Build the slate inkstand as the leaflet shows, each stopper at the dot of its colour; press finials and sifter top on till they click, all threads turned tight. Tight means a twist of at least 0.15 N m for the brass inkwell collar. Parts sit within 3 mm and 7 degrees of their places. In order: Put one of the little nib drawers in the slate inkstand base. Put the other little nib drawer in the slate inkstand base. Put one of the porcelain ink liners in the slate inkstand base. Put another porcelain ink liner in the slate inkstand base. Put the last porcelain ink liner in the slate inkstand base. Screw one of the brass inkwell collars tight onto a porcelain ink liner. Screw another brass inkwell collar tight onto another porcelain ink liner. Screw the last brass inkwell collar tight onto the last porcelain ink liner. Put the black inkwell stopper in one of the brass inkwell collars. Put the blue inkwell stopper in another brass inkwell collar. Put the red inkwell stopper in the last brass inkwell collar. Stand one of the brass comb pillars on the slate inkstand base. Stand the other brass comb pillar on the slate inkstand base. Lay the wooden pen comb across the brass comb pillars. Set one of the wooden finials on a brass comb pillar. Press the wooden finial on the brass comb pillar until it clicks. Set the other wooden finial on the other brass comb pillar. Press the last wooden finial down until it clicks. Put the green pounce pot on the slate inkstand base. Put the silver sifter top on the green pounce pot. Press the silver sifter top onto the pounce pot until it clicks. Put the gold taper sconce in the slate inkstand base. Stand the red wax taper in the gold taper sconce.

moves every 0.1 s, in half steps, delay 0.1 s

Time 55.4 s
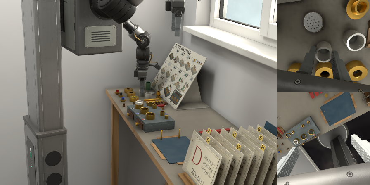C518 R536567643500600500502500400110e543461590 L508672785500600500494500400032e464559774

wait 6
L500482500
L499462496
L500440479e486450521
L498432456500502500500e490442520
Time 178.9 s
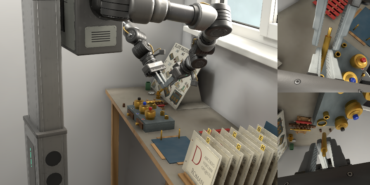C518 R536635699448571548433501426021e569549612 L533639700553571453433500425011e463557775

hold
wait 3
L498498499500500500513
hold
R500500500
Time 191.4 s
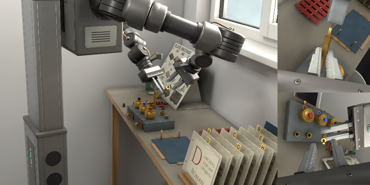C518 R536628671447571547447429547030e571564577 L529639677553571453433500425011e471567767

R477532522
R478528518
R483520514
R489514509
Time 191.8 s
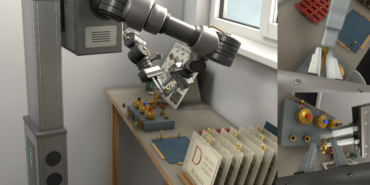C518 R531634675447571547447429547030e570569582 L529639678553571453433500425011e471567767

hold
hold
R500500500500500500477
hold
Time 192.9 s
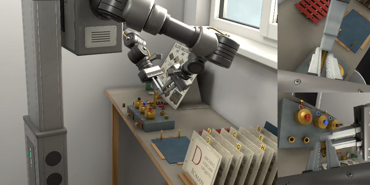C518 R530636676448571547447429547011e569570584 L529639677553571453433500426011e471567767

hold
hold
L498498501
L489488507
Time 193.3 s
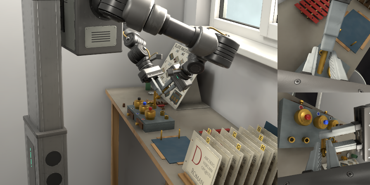C518 R530636676447571547447430547011e569570584 L529639677553571453433500425024e471567767

L483476516
R498502506495500494500 L475468528501500502500
R497506512487500486500 L474468540505500506500e485450529
R495508517478500475500 L481482563511500512500e492436527
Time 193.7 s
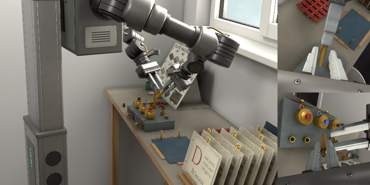C518 R530636677449573545445432549011e569570584 L525635682552571454433500425024e468564770

R494510519470498466500 L489500586517500520500e500428521
R496510522464498460500 L498516599522500525500
R498510520459498455500 L502524605525500528500
R501512517461498455500 L509528605528500531500
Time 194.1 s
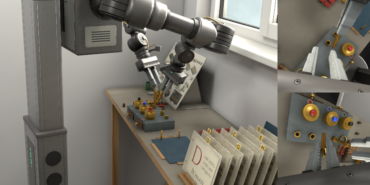C518 R529638681469591527431459560011e569563602 L523635699542583463433500425024e467551775

R500514513464498458500e453446638 L509530603530500534500
R502518507470498466500e454446612 L508530600530500534500
R503518503478498475500e457456589 L510530601530500532500
R502520499487500486500e470478554 L509530597527500529500
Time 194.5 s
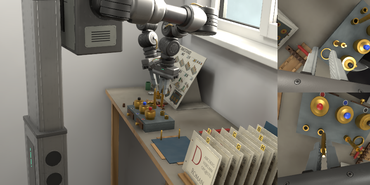C518 R530642683495600504424494564011e560552629 L525641721521596481433500426024e474541772

R502518499494500492500e481492528 L509526590524500526500
R501514498e493500508 L507520581521500521500
L507516569516502515500e517510484
L504512549510500509500e506516493
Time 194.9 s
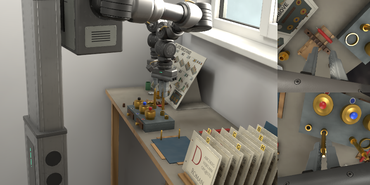C518 R530645683500600500424501565011e556549636 L526646739504600496433500426024e481538767

L501508534505500506500e503510497
L499504518503500503500e503502497
Le505500497
hold
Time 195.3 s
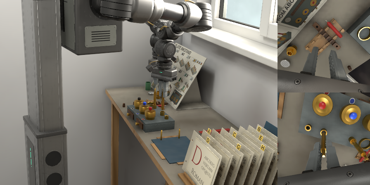C518 R530645683500600500424500564011e556549636 L526648745500600500433500426024e482540766

hold
hold
L500500500
R500500500
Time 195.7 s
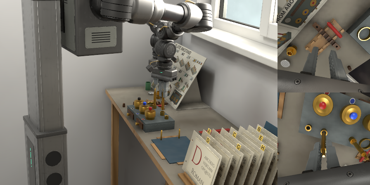C518 R530645683500600500424500564011e556550636 L527648745500600500433500426024e483540766

R500504500
R500508500
R500510500
R500508500
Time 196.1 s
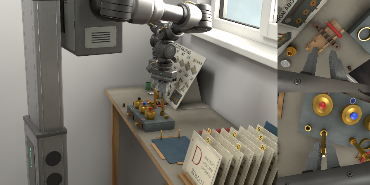C518 R530646683500600500424500564011e556550636 L527648745500600500433500426024e483540766

R498508499
R498510499
R501514498
R501516498
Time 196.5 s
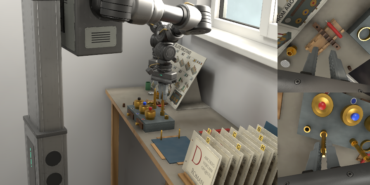C518 R530648683500600500424500565011e556552636 L527648745500600500433500426024e483540766

R500518500
R500514500
R500508500
hold
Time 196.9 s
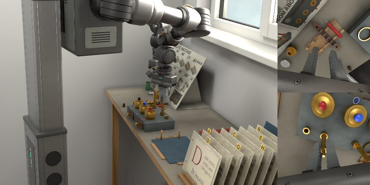C518 R530652683500600500424500564011e555554636 L527648745500600500433500426024e483540766

hold
R500500500500500500511
hold
hold
hold
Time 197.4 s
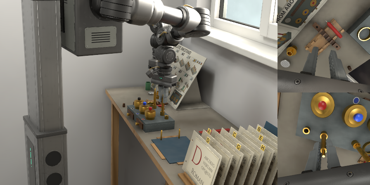C518 R530652683500600500424500564020e555554636 L527648745500600500433500426024e483540766

R498492499 L499504498500494500500
R498476499 L497512497500486500500
R500460500 L495520494500470500500
R501450498 L496524493500454500500
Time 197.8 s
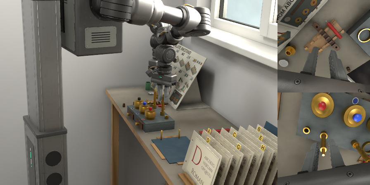C518 R530650683500600500424500564022e555553636 L526649745500600500437500423024e483541765

R505442489 L494530492500440500500
R510438474e525436478 L494532492500432500500
R520442446e534430462 L494532492500428500500
R531448415e546438434 L498532493500428500500
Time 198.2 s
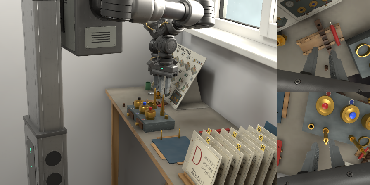C518 R531638681500600500424500565022e559544634 L525655743500600500471500404024e482548765

R538456394 L499530496500436500500
R543462383 L499530496502446501500
R543466381 L501524498502462501500
R543470381 L498526499500478500500
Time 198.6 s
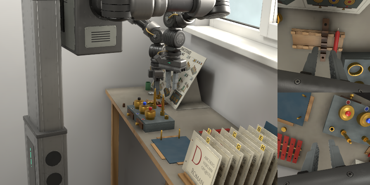C518 R538629662501600500424500565022e569534617 L525661742500600500517500401024e481556764

R540470385 L500518500501490498500
R539472390e521470381 L498508501501496498500
R536472400 L500500500
R531476415
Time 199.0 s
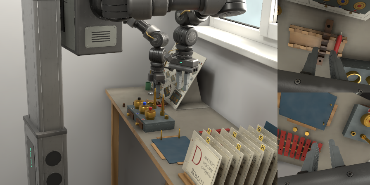C518 R546622638500600500424500565022e576528592 L525665742500600500527500404024e480559763

R523480436
R517486455
R510492474
R503496490
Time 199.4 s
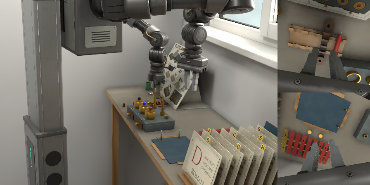C518 R552618624500600500424500565022e576525574 L525665742500600500527500404024e480559763

hold
hold
hold
L500510500
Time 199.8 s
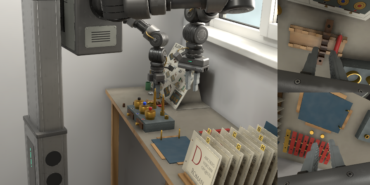C518 R552618622500600500424500564022e576524573 L525665742500600500527500404024e480559763

L500522500
L500534500500502500500
L502538501
L502536499
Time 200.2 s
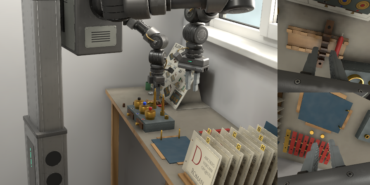C518 R552618622500600500424500565022e576524573 L525669742500600500527500404024e481562762

L501530498
L498520499
L500510500500500500500
L500504500
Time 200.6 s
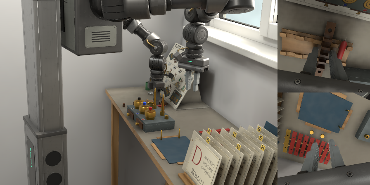C518 R552618622500600500424500565022e576524573 L525675742500600500527500404024e481566759

hold
hold
L500500500500500500485
hold
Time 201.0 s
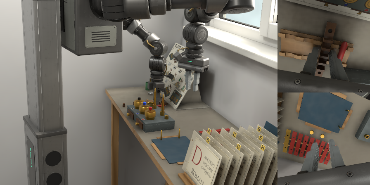C518 R552618623500600500424500565022e576524573 L525676742500600500527500404024e481566759

hold
hold
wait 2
L498482499
L499462498500504500500
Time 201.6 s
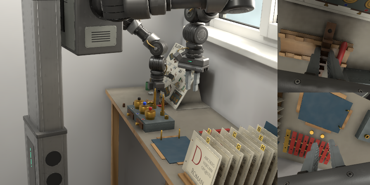C518 R552618623500600500424500565022e576524573 L525675742500600500527500404015e481566759

L500442494500516500500
L500432487500528500500
L502424473500542500500
L499426460499552502500
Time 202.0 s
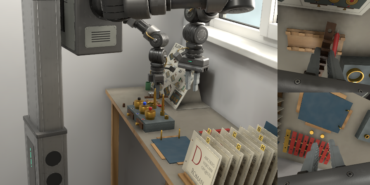C518 R552618623500600500424500565022e576524573 L525663741501600500513500401015e481559763

L500430450499558502500
L499440446499560502500
L499448441500562500500
L500454437500564500500e532458476
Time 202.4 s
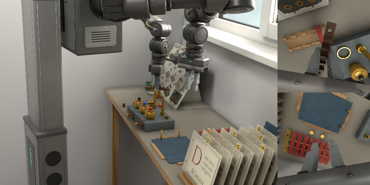C518 R552618622500600500424500565022e576524573 L525650730500600500472500404015e484548763

L500458435500562500500e533460472
L501462432499562502500e535464467
L499468427499560502500e537474461
L500470423500560500500e538474457
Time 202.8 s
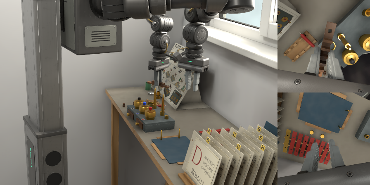C518 R552618623500600500424500565022e576524573 L525641717500600500433500426015e491540757

L500474421500556500500e539480451
L500480423500550500500e538484449
L501490432500538500500e534488449
L498502443500528500500e528498456
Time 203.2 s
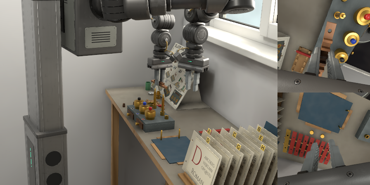C518 R552618622500600500424500565022e576525573 L526637701500600500410500456015e499536748

L500514465500516500500e514512475
L499522483498508499500e505522489
L501514498
L499508502
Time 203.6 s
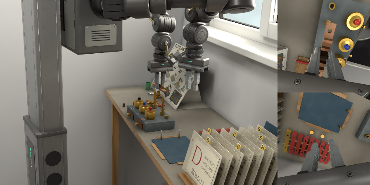C518 R552618622500600500424500564022e576524573 L526639694500600500406500466015e503537741

L500498500500500500500
hold
hold
hold
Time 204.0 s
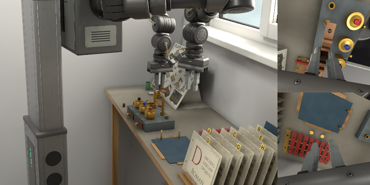C518 R552618622500600500424500565022e576524573 L525640694500600500406500466015e503538741

L500504500
L500506500
L499510498
L499510498
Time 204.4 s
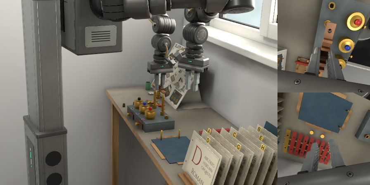C518 R552618623500600500424500565022e576524573 L526640694500600500406500466015e503539741

L500512500
L499510502
L499512502
L500514500
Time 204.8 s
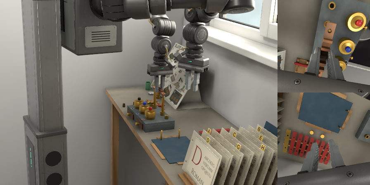C518 R552618622500600500424500565022e576524573 L525643694500600500406500466015e503540741

L500516500
L500516500
L500510500
hold
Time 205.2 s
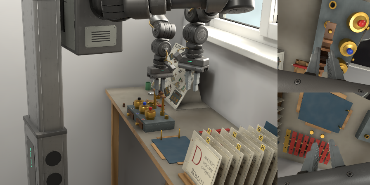C518 R552618622500600500424500565022e576524573 L525646694500600500406500466015e503543740

hold
L498500499500500500511
hold
L500500500
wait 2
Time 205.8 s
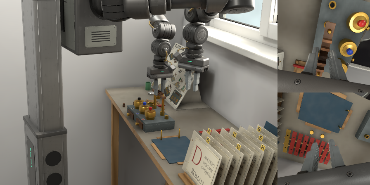C518 R552618622500600500424500565022e576524573 L525646694500600500406500466026e503543740

hold
L500490500
L500476500
L494464505
L485460514
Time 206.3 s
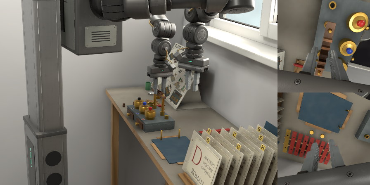C518 R552618623500600500424500565022e576524573 L526644694500600500406500466026e503541740

L469468533500498500500
L449484554500496500500
L431504571500496500500
L424516582499494502500
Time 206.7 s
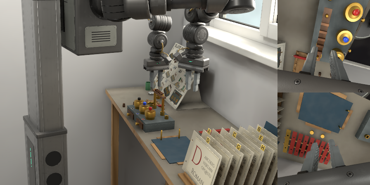C518 R552618622500600500424500565022e576524573 L520638700501600500406500465026e499537748

L421528583499494502500e432514576
L419534583500494500500e423518575
L420542581500494500500e419524570
L422550579500494500500e412534566
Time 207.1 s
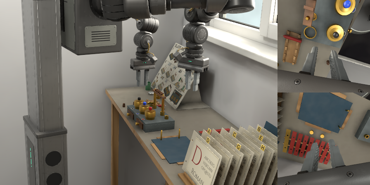C518 R552618623500600500424500564022e576524573 L504643717500600500408500461026e484539764

L430556575500494500500e401554560
L436562569500494500500e402558550
L449562554
L464560537502498501500
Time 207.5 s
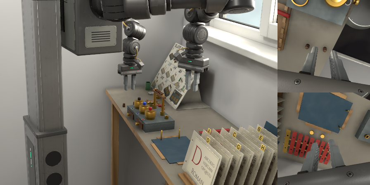C518 R552618623500600500424500565022e576524573 L489654732500600499410500457026e465549776

L479552521502498501500
L491538508
L499524502
hold
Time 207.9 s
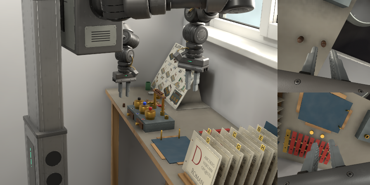C518 R552618622500600500424500565022e576524573 L484665738500600500410500456026e458556778

L500502500
hold
hold
L501510498
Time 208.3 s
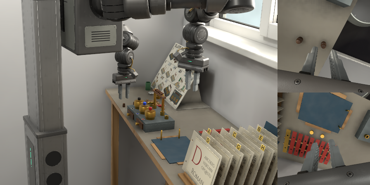C518 R552618623500600500424500565022e576524573 L483666738500600500410500456026e458557778

L501522498
L500532500
L499536502
L502534501
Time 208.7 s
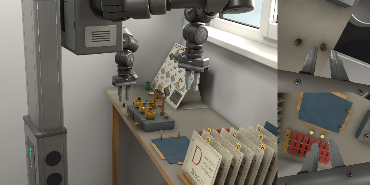C518 R552618622500600500424500565022e576524573 L484670738500600500410500456026e458559777

L500530500e493526494
L500518500e488522499
L498510499500498500500e485518500
L500504500
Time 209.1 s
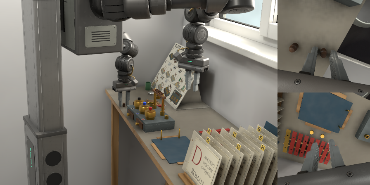C518 R552618623500600500424500565022e576524573 L484676738500600500410500456026e458564776

hold
hold
L501500498500500500481
hold
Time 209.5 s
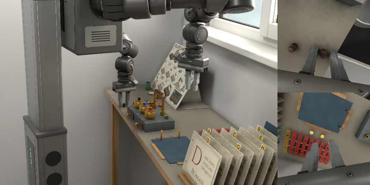C518 R552618623500600500424500565022e576524573 L484677738500600500410500455026e456566775

L500500500
hold
hold
L500500500
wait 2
L501484498
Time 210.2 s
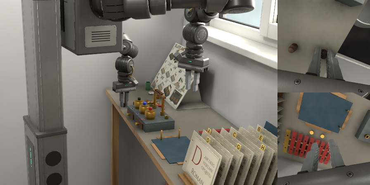C518 R552618623500600500424500565022e576524573 L484677738500600500411500455012e457566775

L506466493500502500500
L522446482
L539436466500504500500
L556428452500506500500
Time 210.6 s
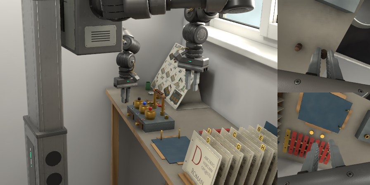C518 R552618623500600500424500565022e576524573 L487669735500600500410500456012e458562776

L565424444500506500500
L570422439499506502500
L571426437499508502500
L573428436500508500500e584448448
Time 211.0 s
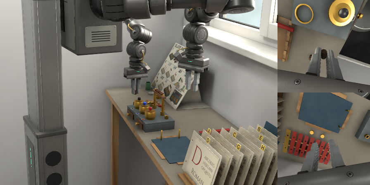C518 R552618622500600500424500565022e576524573 L500653724500600500408500460012e472554771

L573432438500508500500
L567440443500506500500
L560450447500504500500
L548466458
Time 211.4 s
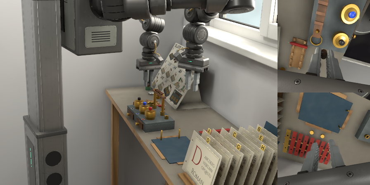C518 R552618622500600500424500565022e576524573 L514640711500600500406500465012e487544760

L537482467500502500500
L522502483
L511514493
L502514501
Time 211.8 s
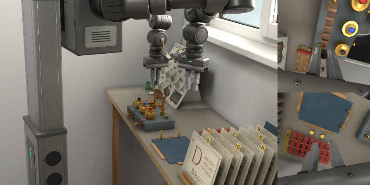C518 R552618622500600500424500564022e576524573 L521638706500600500406500466012e494542753

hold
L498502499
hold
hold
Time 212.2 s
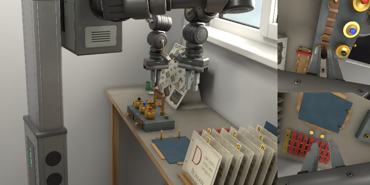C518 R552618623500600500424500564022e576524573 L521639706500600500406500466012e494543753

hold
L499502502
L501506502
L500510500
L501512498
